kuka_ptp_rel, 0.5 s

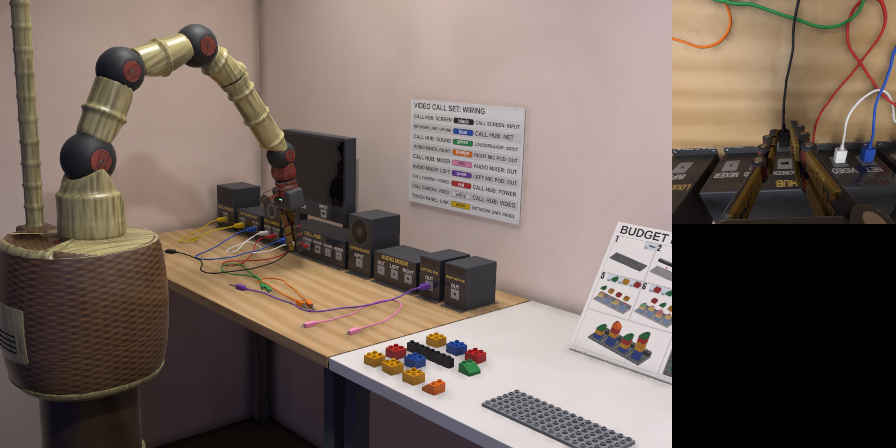R joints -2 25 39 79 -3 26 9, 688 16 863, 20 -1 -98, 8 100 0, 18. Torso joints 250. Base. Camera -850 -1828 1451, 66 72 -21, 74 -68 0

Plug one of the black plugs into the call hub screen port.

PTP_REL {A1 0.29, A2 3.65, A3 -1.33, A4 -3.84, A5 0.29, A6 1.48, A7 -0.57}
GRIP(0.4)
